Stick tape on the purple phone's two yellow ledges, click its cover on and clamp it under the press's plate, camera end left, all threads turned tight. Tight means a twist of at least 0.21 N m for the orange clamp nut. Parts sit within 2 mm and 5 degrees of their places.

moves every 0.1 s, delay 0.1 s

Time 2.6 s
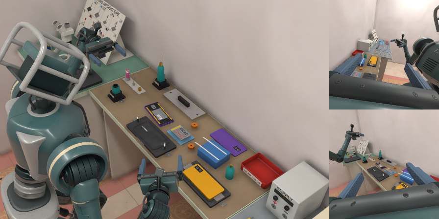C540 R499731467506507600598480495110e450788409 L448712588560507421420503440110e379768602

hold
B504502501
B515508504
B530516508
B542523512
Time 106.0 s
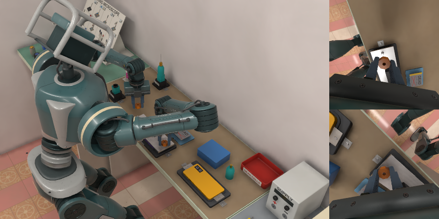C540 R501790542500600500400500500027e533700483 L470775587500600501599500517027e418733640

hold
hold
hold
hold
L501509499
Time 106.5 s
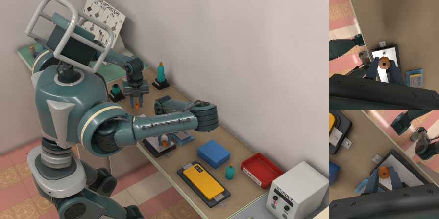C540 R501790542500600500400500500027e533700483 L470774587500600501598500518027e418733640

L501517498
L501521498
L501520498
L501517498
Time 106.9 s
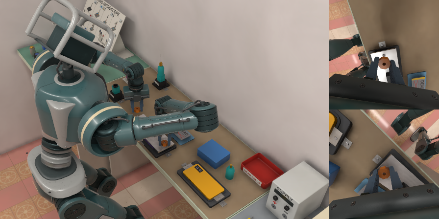C540 R501790542500600500400500500027e533700483 L470782587500600501598500518027e417737638

L501514499
L501510500
L500509500
L499510500
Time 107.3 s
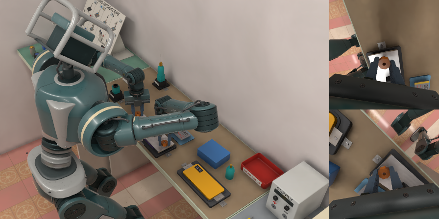C540 R501790542500600500400500500027e533700483 L471787586500600501598500518027e417739638

L500513500
L500511501
hold
hold
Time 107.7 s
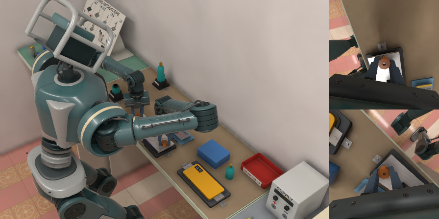C540 R501790542500600500400500500027e533700483 L470790586500600501598500517027e416740638

R499502500500523500490 L501502500499523500490
R499502500500546500500e501503499 L501502500499547500500
R499502500500556500500 L500502500500557500500
R499502500501557500500 L500502500500557500500
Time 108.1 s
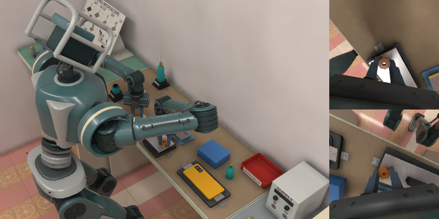C540 R501790542500600500413501550027e533701483 L470790586500600501594500465027e417738638

R499502500501558500500e501504499 L500502500499557500500e502488503
R499502500501557501500 L500502500500557500500
R499502500501557501500 L500502500500558501500
R499502500501557500500e501505498 L500502500500558501500
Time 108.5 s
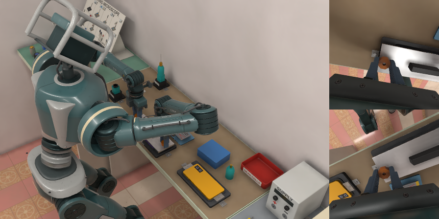C540 R501790542500600499478501598027e534703483 L470790586501600500538500407027e417733640

R499502500501558500500 L500502500500558501500
R499502500501558500500 L500502500500557501500
R499502500502558500500e501505496 L501502500500557501500
R499502500502557500500 L501502500500557501500
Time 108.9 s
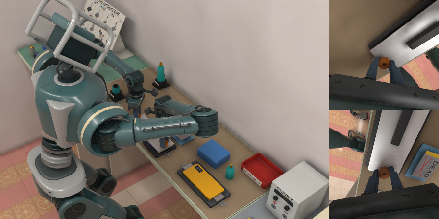C540 R501790542500600499558500581027e534705482 L470790587501600500457500410027e418729640

R499502500501557500500 L501502500500558501500
R499502500501557500500e501505497 L501502500500558500500
R499502500502557500500 L501502500500557500500e503491501
R499502500502558500500 L501502500500557500500
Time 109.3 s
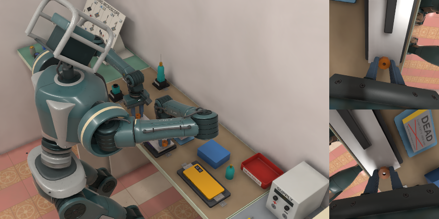C540 R501790542500600499599500512027e534707481 L470790587500600500404500471027e419726641

R499502500501558500500 L501502500500558500500
R499502499501557500500e500506498 L501502500500558500500
R499502499501557500500 L501502500500558500500
R499502499501557500500 L501502500501558500500e505491499
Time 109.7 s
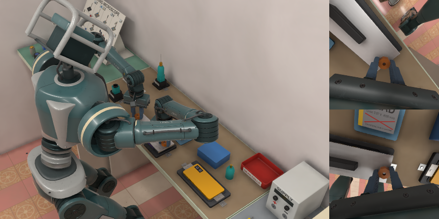C540 R501790542500600500576500435027e534710480 L471790587500600500415501552027e420723641

R499502499501558500500 L501502500501557500500
R499502499501558500500e500506498 L500502500500557500500
R499502500501557501500 L500503500500558500500
R499502500501557501500 L500503500501558500500
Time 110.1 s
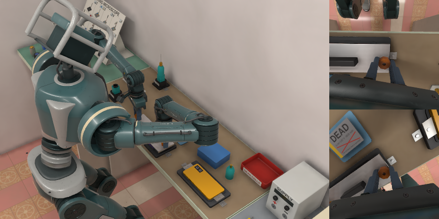C540 R501790542500600500503500400027e534712479 L471790586500600500481500598027e421719641

R499502499501558500500e500507497 L500503500500557500500
R499502500501554500500 L500503500500553500500
R499502500501534500500 L500502500501534500500
R499502500501513500500 L500502500500514500500
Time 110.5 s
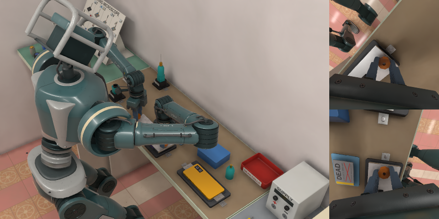C540 R501790542500600499438499421027e534715478 L471790586500600500548500588027e422717641

hold
hold
R499502500501500500511 L500503500500500500511
hold
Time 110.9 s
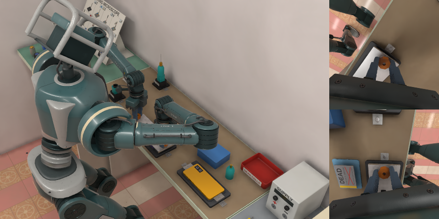C540 R501790542500600499436499423033e534715478 L471790586500600500551500586027e422717641

hold
L501499500
R501500500500497500500 L501499500500496500500
R500500500500477500500 L500499500501477500500
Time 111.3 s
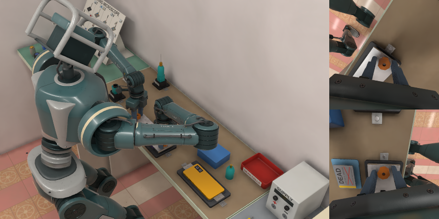C540 R501791542500600500438500422038e534715478 L471791586500600500549500587038e422717641

R500500500500455500500e500493502 L499500500501455500500e500502500
R500500500500444500500 L500500500500444500500
R500500500500443500500 L500500501500443500500
R500500500499443500500e501494504 L500500501500443500500
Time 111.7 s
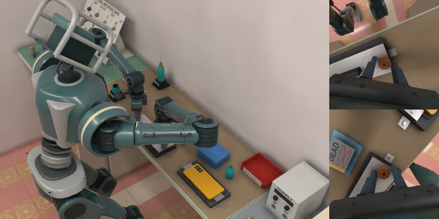C540 R501791542500600500506500400038e534713478 L471790587500600500478500598038e422719641

R499500500499442500500 L500500500500442499500
R500500501500442500500e499492505 L500501500500442500500
R500500500500442500500 L500501500500442500500
R500500500500442500500 L500500500500443500500
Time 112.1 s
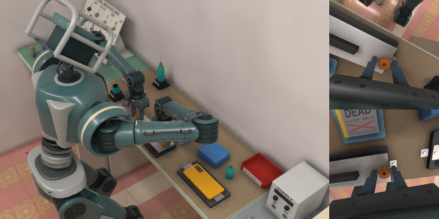C540 R501791542500600500579500438038e534710480 L471791587500600500412500548038e421723641

R500500500500443500500 L500500500500443500500
R500500500500443500500e499494503 L500500500500442500500
R500500500499442500500 L500500500501442499500e499505500
R500500500499442500500 L500500499501443499500
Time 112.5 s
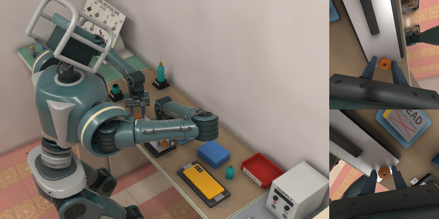C540 R500791542500600500598500518038e534707481 L471791587500600500406500466038e419726641

R500500500500442500500 L500500499500442500500
R500500500500442500500e500494501 L500501500499442500500
R500500500500442500500 L500500501500442500500
R500500500500443500500 L500500500500442500500
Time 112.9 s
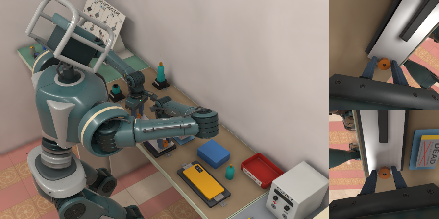C540 R500790542500600500551500586038e534705482 L471790587500600500463500407038e418730640

R500501500500443500500 L500500500500443500500
R500500500500442500500e498493505 L500500500501443500500
R500500500499442499500 L500501500501442500500
R500500500499443499500 L500500499500442499500e498508498
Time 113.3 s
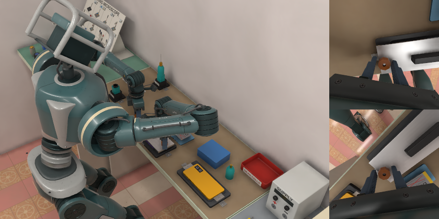C540 R501791542500600500470500595038e534703483 L471791587500600500545500411038e417734639

R500500500499442500500 L500500500500442500500
R500500500499442500500 L500500500500443500500
R501500500500442500500 L500500500500443500500
R500500500500443500500 L500500500500442500500
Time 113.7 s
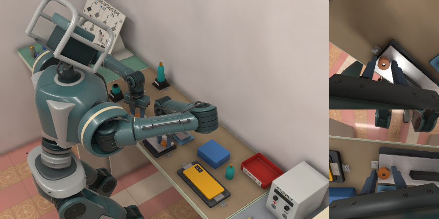C540 R501791542500600500409500541038e533702483 L471790587500600500597500474038e416738638

R500500500499446500500e499494503 L500500500500446500500e499508497
R500500500499465500500 L500500500500466500500
R500500500500487500462 L500500500500487500462
hold
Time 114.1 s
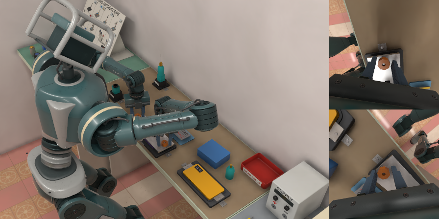C540 R501791542500600500400500490033e533700484 L471790587500600500597500525035e416741638

R500500500
hold
R499500500500504500500 L501500500500504500500
R499500500500524500500 L501500500500524500500
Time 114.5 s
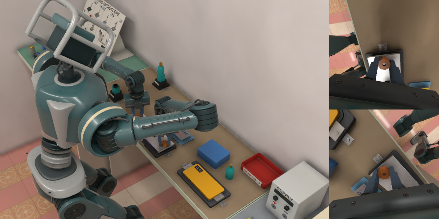C540 R501791542500600500400500492027e533700484 L470790586500600500597500524027e416741638

R499500500500545500500 L501500500500546500500
R499500500501556500500e501503498 L501501500500557500500
R499500500501559500500 L501501500500559500500
R499500500501559500500 L501501500500559500500
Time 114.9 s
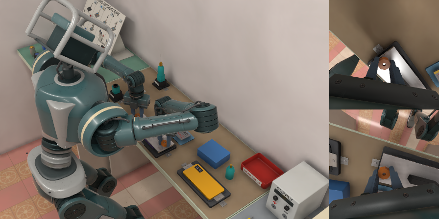C540 R501791542500600500421501561027e533702484 L470790586500600500588500452027e417737639

R499500500501559500500e501505497 L501501500500560500500
R499500500501559500500 L501501500500560500500
R499500500501559500500e501504497 L501501500500559500500
R499500500501559500500 L501501500500559500500
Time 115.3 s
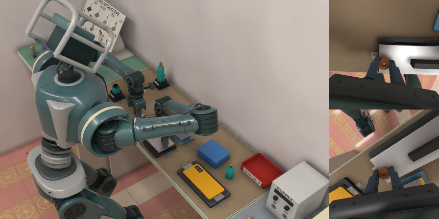C540 R501791542500600499494501600027e534704483 L470790586500600500521500402027e418733640

R499500500501559500500e501503497 L501501500500560500500
R499500500502559500500 L501501500500560500500
R499500500502559500500 L501501500500560501500
R499500500501559500500e501505497 L501501500500559501500e504489502
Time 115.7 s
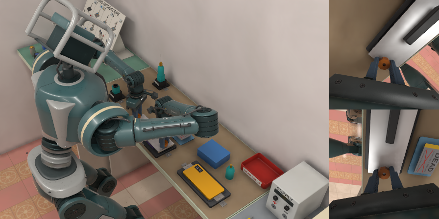C540 R501791542500600499571501571027e534706482 L470791586500600500440500420027e419729640

R499500500501559500500 L501501500500559500500
R499500500501559499500 L501501500500560500500
R499500500501560499500e501504497 L501501500500560500500
R499500500501559499500 L501501500500560500500
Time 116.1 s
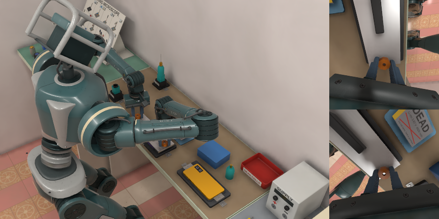C540 R501791542500600499600500493027e534708481 L470791587500600500400500493027e420725641

R499500500501559499500 L501501500500560501500
R499500500501559499500e501505496 L500501500500559501500
R499500500501559499500 L500501500500559501500
R499500500501559500500 L500501500500560501500e503490501
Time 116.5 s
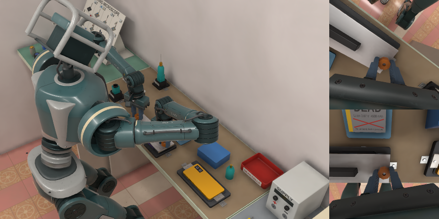C540 R501791542500600500560500420027e534711480 L470791586501600500430500571027e420722641

R499500500501559500500 L500501500500560501500
R499500500501559500500e500505498 L500501500500559501500
R499500500501559500500 L500501500500559501500
R499500500501559500500 L500501500500559501500
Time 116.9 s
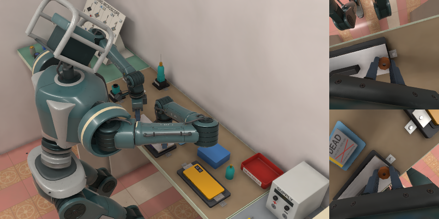C540 R501791542500600499480499402027e534713479 L471791586501600500509500600027e422718641

R499500500501555500500e500506497 L500501500500555500500
R499500500501536500500 L500501500500535500500
L500501500501514500500
hold
